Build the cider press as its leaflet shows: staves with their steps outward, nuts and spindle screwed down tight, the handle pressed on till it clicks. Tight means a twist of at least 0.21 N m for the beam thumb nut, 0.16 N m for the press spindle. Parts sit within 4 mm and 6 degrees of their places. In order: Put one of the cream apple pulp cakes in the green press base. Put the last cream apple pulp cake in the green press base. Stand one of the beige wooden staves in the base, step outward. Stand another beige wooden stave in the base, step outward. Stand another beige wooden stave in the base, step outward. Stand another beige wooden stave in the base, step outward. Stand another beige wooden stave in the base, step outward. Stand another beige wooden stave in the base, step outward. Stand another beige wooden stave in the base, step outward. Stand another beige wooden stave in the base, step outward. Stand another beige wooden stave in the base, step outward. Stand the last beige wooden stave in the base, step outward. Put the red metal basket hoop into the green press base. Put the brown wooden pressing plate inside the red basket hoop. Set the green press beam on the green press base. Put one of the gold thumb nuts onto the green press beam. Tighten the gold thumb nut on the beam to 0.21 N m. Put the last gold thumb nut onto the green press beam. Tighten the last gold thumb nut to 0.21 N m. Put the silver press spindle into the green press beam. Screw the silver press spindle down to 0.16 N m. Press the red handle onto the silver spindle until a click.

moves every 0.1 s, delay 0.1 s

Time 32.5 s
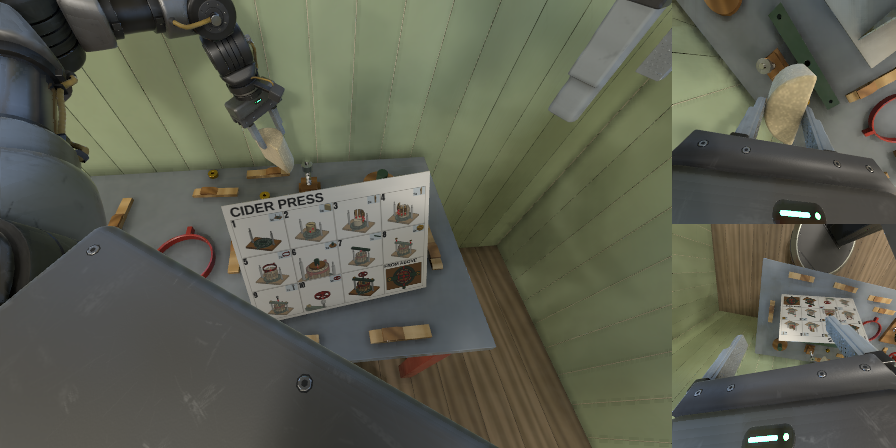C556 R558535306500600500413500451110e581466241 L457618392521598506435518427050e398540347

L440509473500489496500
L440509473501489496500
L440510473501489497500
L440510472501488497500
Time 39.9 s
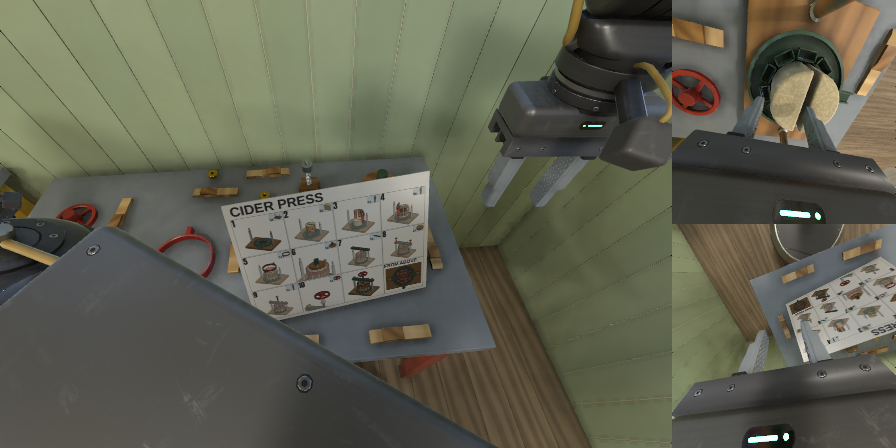C556 R552573302502600497401503512046e595484262 L331639326501600492506492400055e354538284

R490563493500530499500
R490562493501530499500
R489562492501530500500
R489561491501530500500
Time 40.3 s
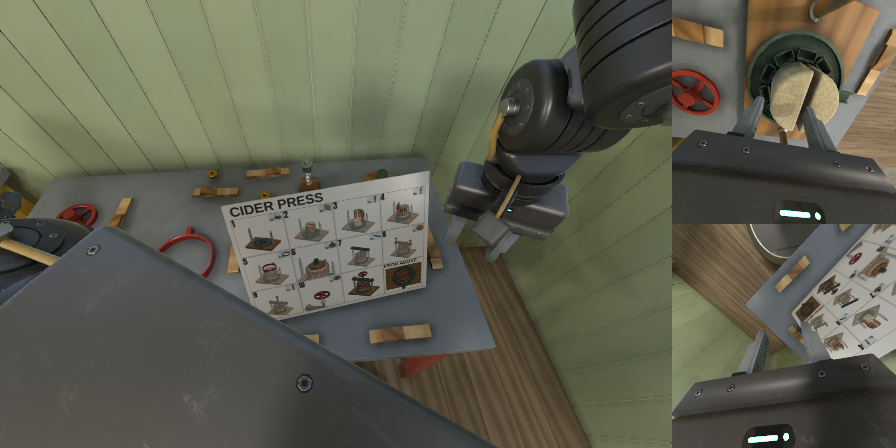C556 R549594300502600496411504545046e595494272 L331639326501600492506492400055e354538284

R489563491501530500500e494545532
R489563491501530500500e490546530
R490562491501530500500
R489561490502530500500
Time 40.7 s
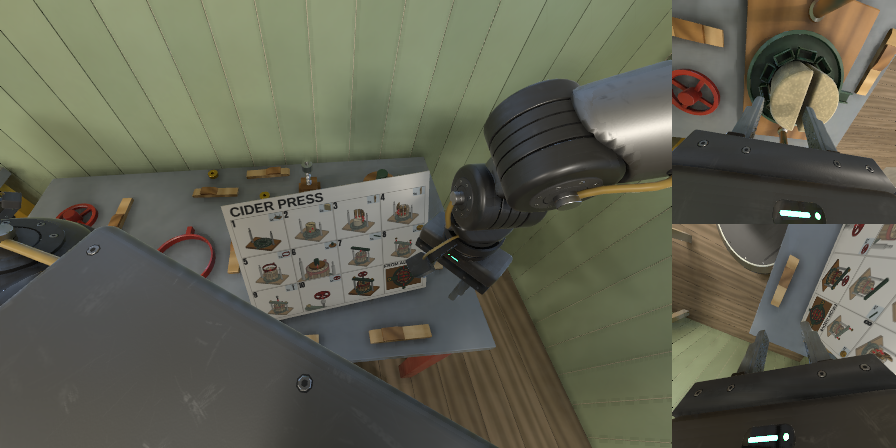C556 R545618297501600496435503576046e594512284 L331639326501600492506492400055e354538284

R489562490502530500500
R489562490502530500500
R489562490502530500500e485557516
R490558491502528500500
